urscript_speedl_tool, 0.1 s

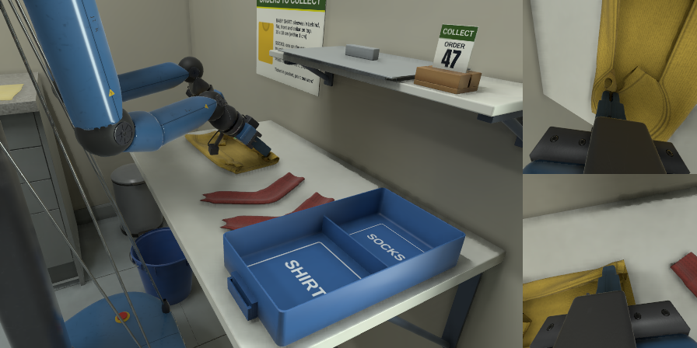R 15 399 976, 63 68 37, 51 0 -86, 0. L -123 395 1146, 37 90 24, -77 44 -45, 4. Base. Camera 1257, 1 44 90, 100 -1 0

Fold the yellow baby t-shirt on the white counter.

speedl(in_tool([-0.017, 0.004, 0.002, -0.03, 0.17, -0.03]), a=5) # right
rq_move(247) # right
speedl(in_tool([-0.004, 0.036, 0.008, 0.16, -0.02, 0.01]), a=5) # left
rq_move(240) # left
set_base([0.000, 0.000, 0.00])
